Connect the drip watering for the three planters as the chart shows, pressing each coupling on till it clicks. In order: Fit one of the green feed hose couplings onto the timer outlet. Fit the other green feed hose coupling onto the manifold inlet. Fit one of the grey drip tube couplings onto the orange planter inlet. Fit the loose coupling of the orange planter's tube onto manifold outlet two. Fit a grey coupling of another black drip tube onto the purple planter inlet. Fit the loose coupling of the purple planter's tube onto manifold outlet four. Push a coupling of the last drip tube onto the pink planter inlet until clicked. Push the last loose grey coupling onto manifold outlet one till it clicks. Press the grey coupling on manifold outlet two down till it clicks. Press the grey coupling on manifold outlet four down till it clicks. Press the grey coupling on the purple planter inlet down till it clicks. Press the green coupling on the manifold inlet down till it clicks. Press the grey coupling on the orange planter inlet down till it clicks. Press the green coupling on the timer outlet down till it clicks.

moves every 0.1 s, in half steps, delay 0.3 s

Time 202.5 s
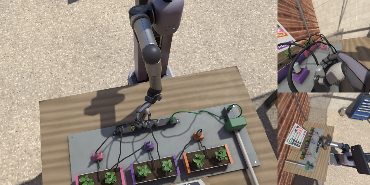C564 R511840372517545413402500481029t513518604i520559606m505560605r492533555e518750423

Rt500504500i500494500m500495500
Rt500502500i500499499m500495500
Rt501509498i499494498m500496499
R503498501t503528489i497484494m499488494r500501498
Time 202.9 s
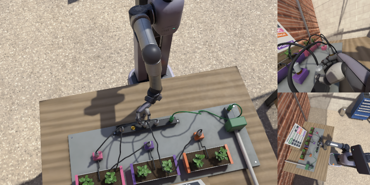C564 R511840372517545413402500481020t513522604i520554606m505555605r492533555e518750423

Rt506542475i495476489m498480488r500500497
Rt507545471i495474487m498478486
R501500502t507545470i494473486m498477486r500500498
R501504502t507544471r500500498
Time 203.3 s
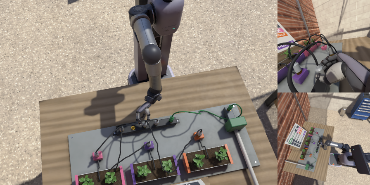C564 R511840372517545413402500481015t513524604i521551606m506552605r492534554e518750423

R501510502r500500498
R501516502r500500498
R501520502
R501522502t507544471r500501498
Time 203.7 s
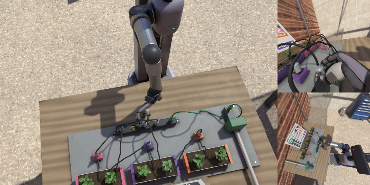C564 R511840372517545412402500481014t512525604i521551606m505552605r492534551e518750423

R503524501
R503524501
R503524501
Rt503544471i494472485m499478488r500501499
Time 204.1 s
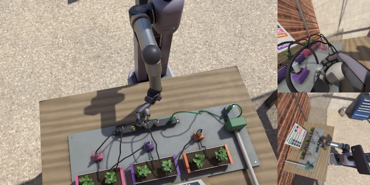C564 R511841372517544412402499481014t516525604i521552606m505552604r492534549e518752423

hold
hold
R504508500
R504500500
